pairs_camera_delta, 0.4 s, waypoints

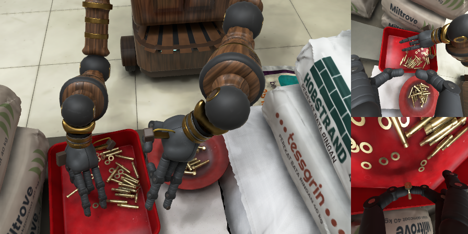R -248 190 912, -11 88 46, 65 41 -64, 1, tips 0 -12 128, 23 77 145, 0 7 130, -23 80 145. L -60 89 741, -64 45 63, -20 -88 43, 22, tips 0 21 129, 23 -102 130, 0 -19 131, -23 -102 130. Camera 992, -1 -64 -77

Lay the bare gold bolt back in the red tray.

R: position x=-2 y=+21 z=+26 rotation rx=+0.1 ry=+0.0 rz=+0.0 grip=-1 thumb thumb_x=+0 thumb_y=+7 thumb_z=-4 index index_x=+0 index_y=+1 index_z=+0 middle middle_x=+0 middle_y=-12 middle_z=-8 ring ring_x=+0 ring_y=+0 ring_z=+0 | L: position x=-1 y=-1 z=+1 rotation rx=-0.2 ry=+0.4 rz=+0.0 thumb thumb_x=+0 thumb_y=+0 thumb_z=+0 index index_x=+0 index_y=+0 index_z=+0 middle middle_x=+0 middle_y=+0 middle_z=+0 ring ring_x=+0 ring_y=+0 ring_z=+0
